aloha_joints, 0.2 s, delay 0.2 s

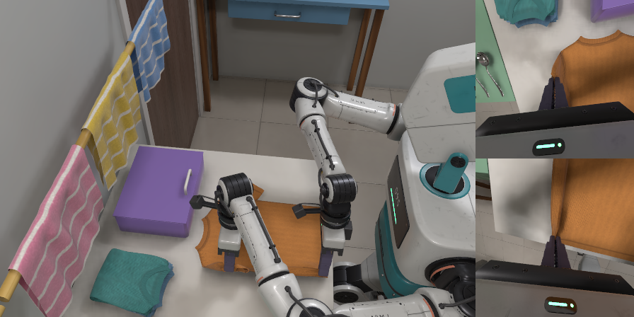R joints 99 11 -90 119 95 -74 109, 281 74 36, 0 24 -97, 0 -97 -24, 3. L joints 96 19 -84 81 88 -105 60, 516 109 75, 4 14 -99, 0 -99 -14, 3. Torso joints 203. Base. Camera 430 636 1054, 8 -67 -74, -99 -12 0
[1.675, 0.338, -1.458, 1.405, 1.538, -1.830, 1.054, 0.03, 1.734, 0.188, -1.565, 2.075, 1.649, -1.296, 1.899, 0.02, 0.203, 0.000, 0.000, 0.000]

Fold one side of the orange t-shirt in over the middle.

[1.737, 0.179, -1.527, 1.320, 1.542, -1.845, 1.121, 0.00, 1.677, 0.336, -1.547, 2.198, 1.565, -1.187, 1.891, 0.00, 0.203, 0.000, 0.000, 0.000]
